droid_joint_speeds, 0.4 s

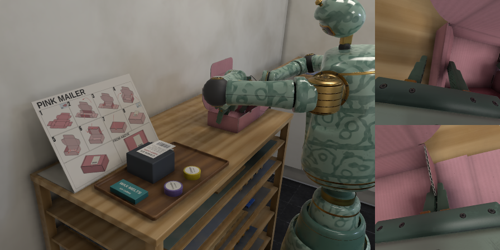R joints 83 49 -93 120 67 -89 106, 519 -194 21, 55 0 -83, -1 -100 0, 2. L joints 96 26 -96 107 91 -82 107, 509 35 55, 33 -20 -92, -7 -98 19, 44. Torso joints 301. Base. Camera -127 1254 606, 51 -76 -39, -83 -56 2

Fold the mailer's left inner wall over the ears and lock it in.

[0.00, 0.00, 0.00, 0.00, 0.00, 0.00, 0.00, 1.00, 0.00, -0.28, -0.33, 0.12, -0.63, -0.44, 0.81, 0.60, 0.000, 0.000, 0.000, 0.000]
